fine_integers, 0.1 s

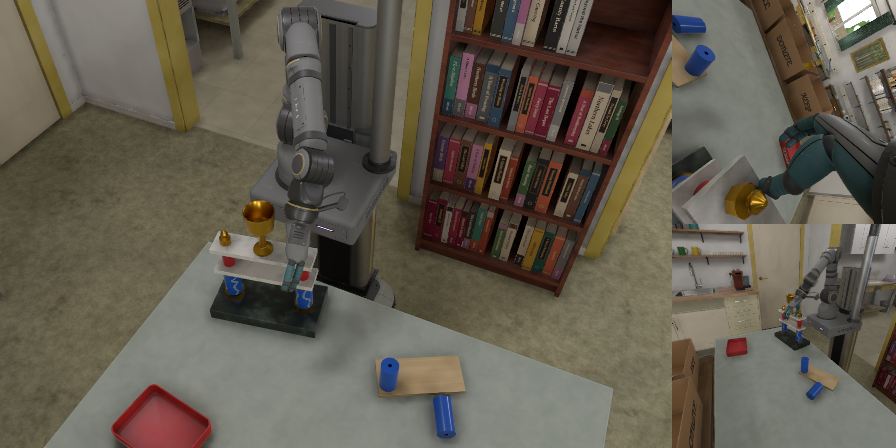R 444 168 1010, 8 -23 -97, 95 33 0, 55, tips 12 5 104, 18 73 106, 4 73 105. Base. Camera 1100 560 1954, -63 -28 -73, -41 91 0
44368,16811,101020,17033,23916,-2112,5509,1242,531,10412,1824,7277,10557,377,7324,10523,0,0,0

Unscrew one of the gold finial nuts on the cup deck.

43087,19186,101081,17015,23900,-2051,5540,1252,550,10412,1820,7297,10556,383,7309,10523,0,1,0
